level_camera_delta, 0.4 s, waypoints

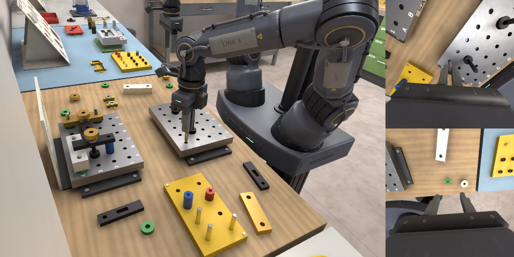R -61 367 1078, 0 100 0, -47 0 88, 50. L 21 438 634, 0 100 0, 50 0 87, 9. Base. Camera 540, 5 57 82, 100 -8 0

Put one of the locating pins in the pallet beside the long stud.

R500500500 L500511499500500501491 B500500500
